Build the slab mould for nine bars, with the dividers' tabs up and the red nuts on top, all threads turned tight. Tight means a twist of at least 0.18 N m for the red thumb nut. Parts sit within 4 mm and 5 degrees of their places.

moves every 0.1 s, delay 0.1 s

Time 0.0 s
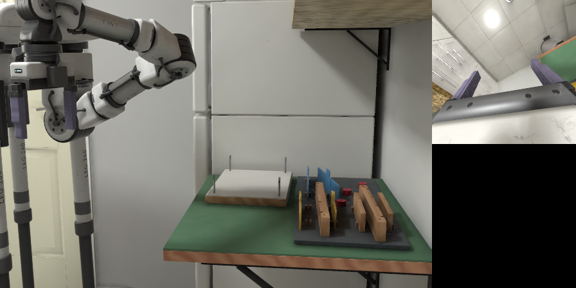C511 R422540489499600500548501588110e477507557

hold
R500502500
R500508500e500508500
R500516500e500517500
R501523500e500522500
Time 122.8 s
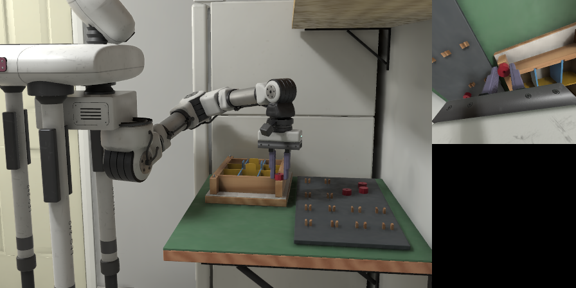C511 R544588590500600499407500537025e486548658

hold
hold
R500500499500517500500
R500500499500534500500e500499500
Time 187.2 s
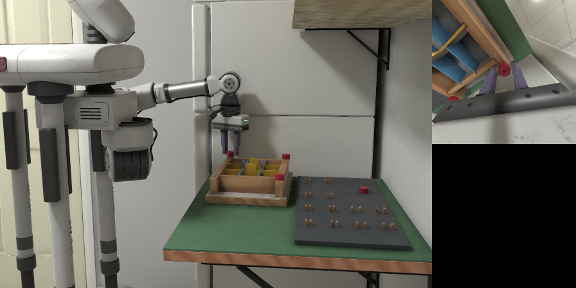C511 R514587665501600505411499546032e424545666

R500500500499445497500e500500500
R501500500499445497500e500500500
R500500500500444497500e500503501
R500500500500444497500e499501500
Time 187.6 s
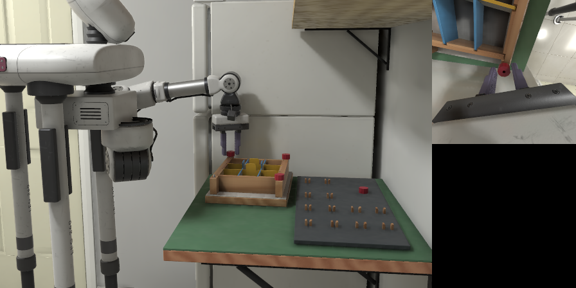C511 R514587665501600505410503456032e424544666

R500500500500444497500e499500500
R500500500500444497500e500500500
R500500500500444497500e500500500
R500500500499444497500e500501500
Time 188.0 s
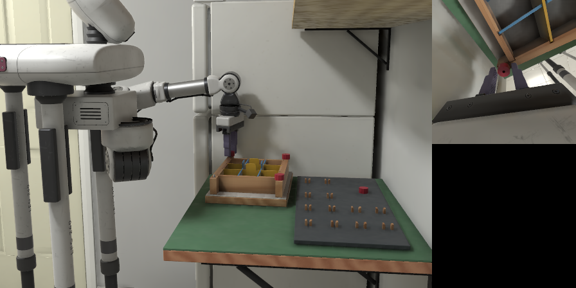C511 R514587665501600505463505407032e424544666

R500500500499445496500e500503501
R500500500500445497500e501502501
R500500500500444497500e501500500
R500500500500448497494e500498499
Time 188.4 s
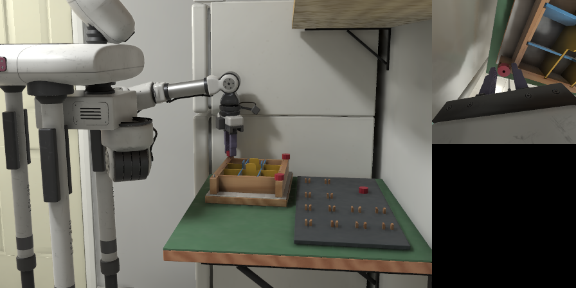C511 R514587665501600505544504410032e424545666

R500500500500467498500
hold
hold
R500500500500500500494
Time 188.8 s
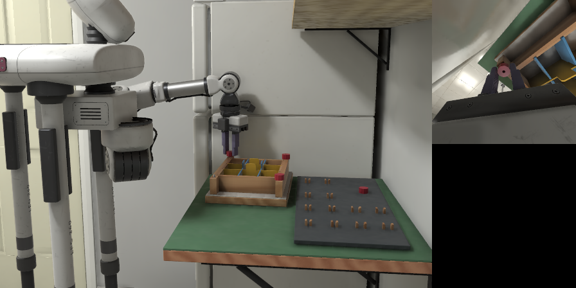C511 R514587665502600505576502435026e423544665

hold
hold
hold
R500500500500523501494
R500500500500547503500
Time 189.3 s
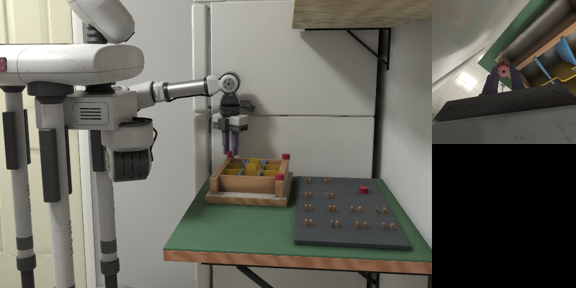C511 R514587665502600505566502425024e423545666

R500500500501555504500e505509504
R500500500501555504500e503500501
R500500500502556504500e503498500
R500500500502556504500e502495499
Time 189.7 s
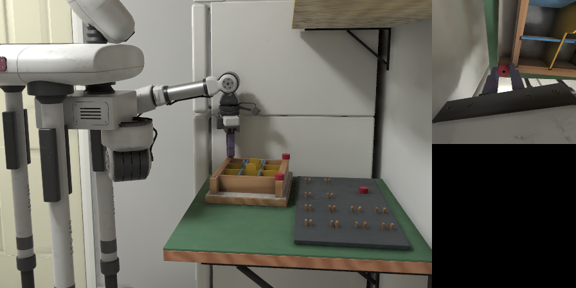C511 R514587665502600503490504401024e424548667

R500500500502556504500
R500500500502556503500e501494498
R500500500502556503500
R500500500502556503500e500497499
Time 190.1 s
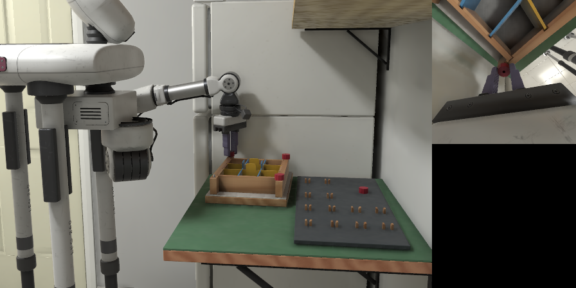C511 R514587665502600504419504441024e424548667

R500500500501556503500e500496499
R500500500501556503500
R500500500501556504500e502499500
R500500500501556504500e502496499
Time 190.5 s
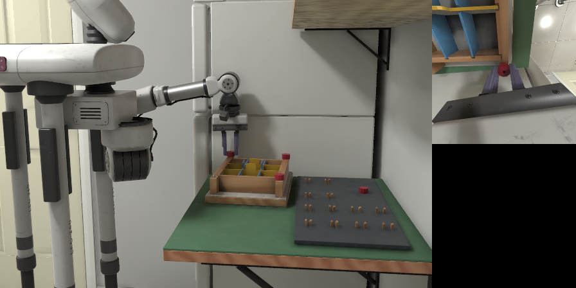C511 R514587665502600505402501521024e424548667

R500500500501556504500e502496499
R500499500501556505500e503497500
R500499500502555505500
R500499500502552505510
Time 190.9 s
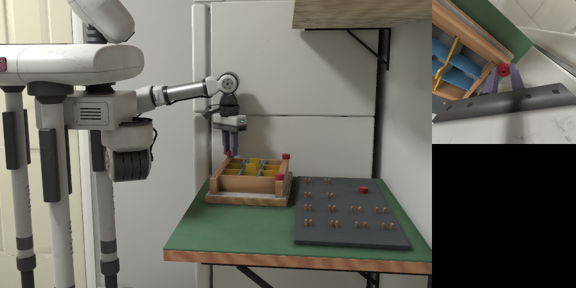C511 R514587665503600503450498587024e424550667

R500499500502533503508
R500499500502512502500
hold
R500500500
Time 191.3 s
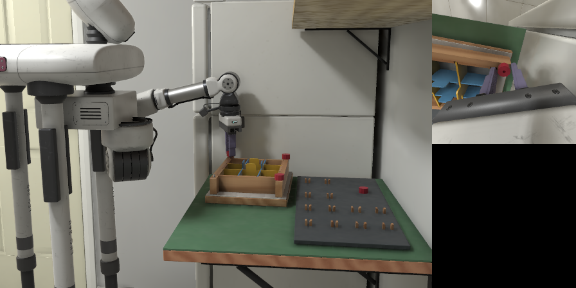C511 R514587665502600504478496597032e425552668

hold
R500500500500496500500
R500500500500477499500e498490497
R500500500500456498500
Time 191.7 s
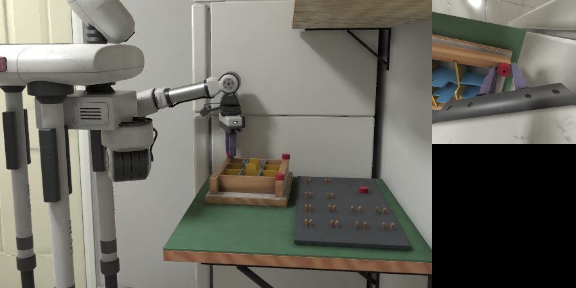C511 R514587665501600505464496593032e425550668

R499500500500446497500
R500500500499444497500
R500500501499444497500e498493497
R500500500500444497500e498496498
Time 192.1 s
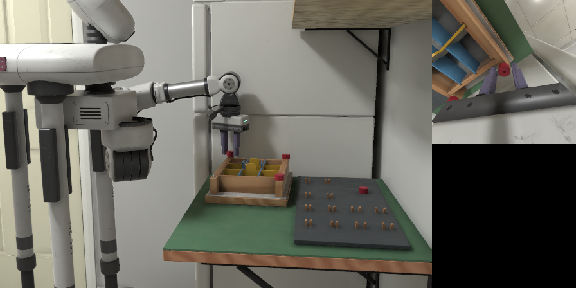C511 R514587665501600505411499546032e424545666

R500500500500444497500e500498499
R500500500499444497500e500500500
R500500500499445497500e500503501
R500500500500445497500e500503501
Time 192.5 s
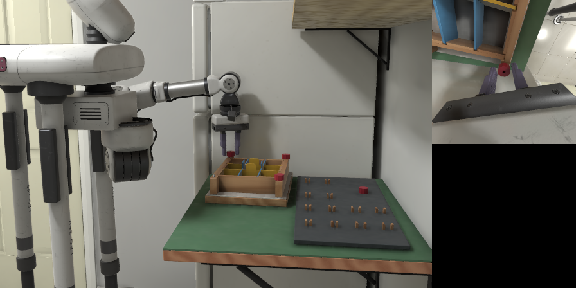C511 R514587665501600504406503465032e424544665

R500500500500444497500e500500500
R500500500500444497500e500500500
R500500500500444497500e500502501
R500500500499444497500e500500500
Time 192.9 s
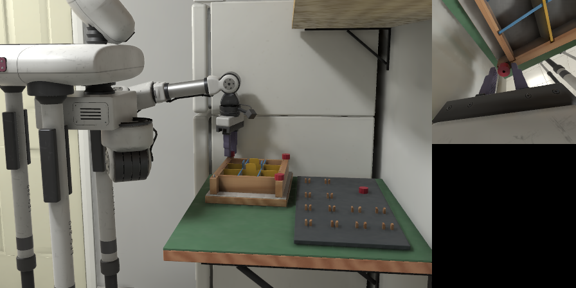C511 R514587665501600505473505404032e424545666

R500500500499444497500e500500500
R500500500500444497500e500501500
R501500500500445497500e500500500
R500500500500448497494e500502501
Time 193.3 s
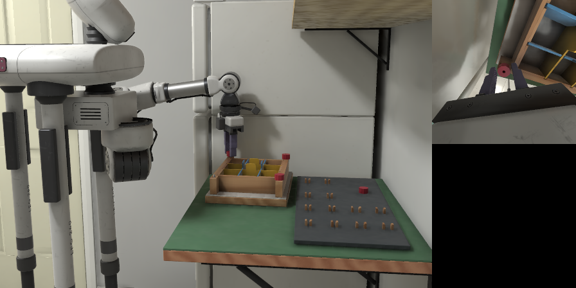C511 R514587665501600505545504411032e424545666

R500500500500467498500
hold
hold
R500499500500500500494
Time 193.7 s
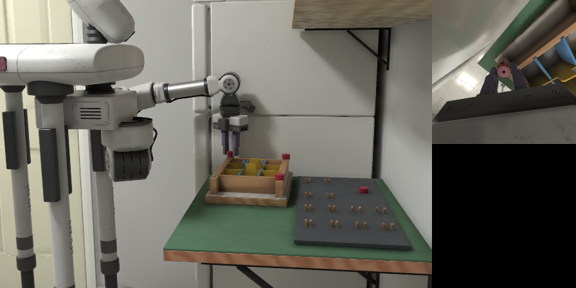C511 R514587665502600505576502434026e424545666

R500499500500500500494
hold
hold
R500499500500500500494
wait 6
R500498500500523501500e503511504
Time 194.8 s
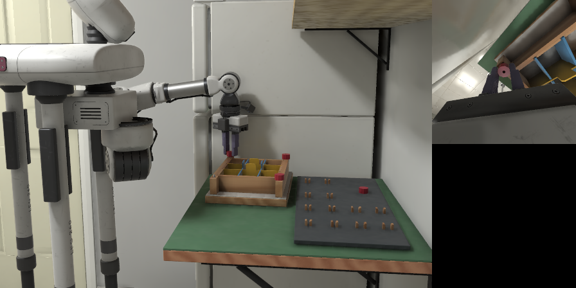C511 R514587665502600505576502435024e424545666

R500498500501546503500e504513505
R500499500501555504500e503501501
R500499500502556504500
R500498500502556504500e502492498
